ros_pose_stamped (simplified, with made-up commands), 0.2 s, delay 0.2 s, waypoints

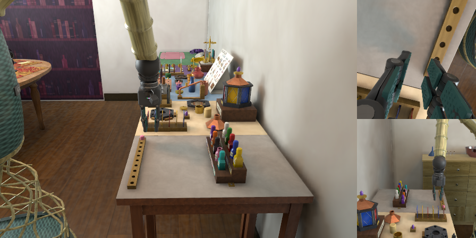R 620 -17 83, 0 0 -100, -96 29 0, 29. Camera 431 -911 494, 29 87 -39, 95 -32 0
pose: {position: {x: 0.6196, y: -0.0175, z: 0.0831}, orientation: {x: 0.594, y: -0.805, z: 0.001, w: 0.000}}
gripper: {position: 0.0292}

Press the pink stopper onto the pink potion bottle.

pose: {position: {x: 0.5893, y: 0.0115, z: 0.0651}, orientation: {x: 0.594, y: -0.804, z: 0.005, w: 0.005}}
